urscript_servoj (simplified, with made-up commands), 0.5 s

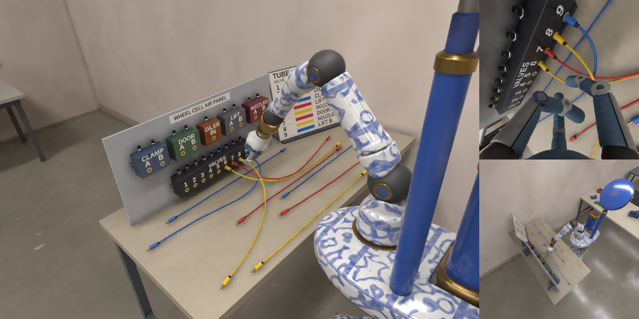R joints -5 31 -15 108 58 17 117, 639 -42 137, 55 6 -83, -83 -6 -55, 31, tips 0 28 102, 18 10 146, -18 10 147. Torso joints 577. Base. Camera -208 745 814, 65 -57 -51, -69 -71 -9
servoj([-0.0842, 0.5381, -0.2653, 1.8765, 1.0136, 0.2969, 2.0374])
rq_move(200)
set_thumb([0.000, 0.028, 0.102])
set_index([0.018, 0.010, 0.146])
set_middle([-0.018, 0.010, 0.147])
set_torso([0.577])
set_base([0.000, 0.000, 0.0000])

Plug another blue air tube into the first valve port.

servoj([-0.0830, 0.5388, -0.2654, 1.8757, 1.0137, 0.2976, 2.0368])
set_index([0.019, 0.010, 0.146])
set_base([0.015, 0.111, 0.0005])
